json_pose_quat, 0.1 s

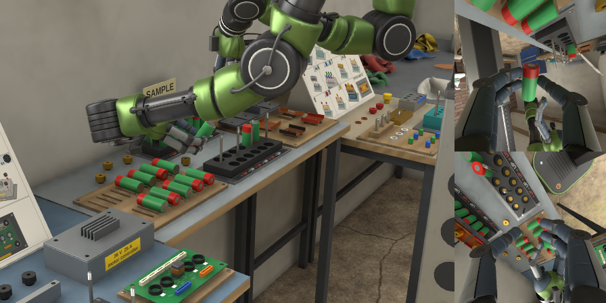R 406 -15 1053, 0 -1 -100, -77 64 -1, 31, tips 0 -24 145, 12 24 147, -12 24 147. L 435 83 978, -59 -67 -46, 64 -73 24, 20, tips 0 19 145, 12 -19 146, -12 -19 147. Base. Camera -150 1258 1463, 37 -85 -37, -91 -41 2
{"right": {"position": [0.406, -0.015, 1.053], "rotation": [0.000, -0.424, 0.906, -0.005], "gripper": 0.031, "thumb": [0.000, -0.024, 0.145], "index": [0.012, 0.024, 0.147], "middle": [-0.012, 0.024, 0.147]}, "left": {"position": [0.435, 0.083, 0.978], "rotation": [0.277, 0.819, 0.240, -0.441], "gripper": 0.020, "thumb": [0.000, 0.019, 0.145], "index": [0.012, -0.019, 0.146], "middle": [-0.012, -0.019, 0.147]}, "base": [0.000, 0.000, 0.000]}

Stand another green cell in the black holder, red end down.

{"right": {"position": [0.405, -0.007, 1.054], "rotation": [0.000, -0.424, 0.905, -0.001]}, "left": {"position": [0.420, 0.039, 0.984], "rotation": [0.325, 0.717, 0.306, -0.535], "gripper": 0.006, "thumb": [0.000, 0.007, 0.140], "index": [0.012, -0.010, 0.143], "middle": [-0.012, -0.009, 0.144]}}
